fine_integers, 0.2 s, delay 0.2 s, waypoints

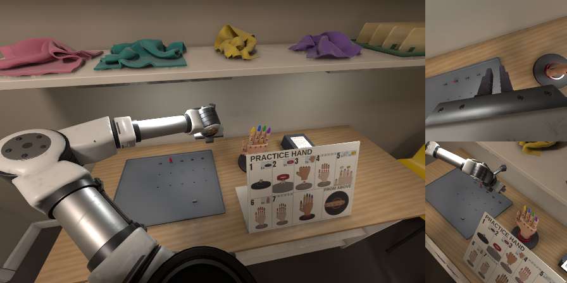R 773 -82 183, 58 -9 -81, -8 -100 5, 16. Base. Camera 252 -13 630, 73 -12 -67, -16 -99 0
77306,-8176,18345,29141,-989,9453,1568,0,0,0

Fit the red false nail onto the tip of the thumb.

78259,-2252,15345,30109,7955,8380,1568,11,-47,9
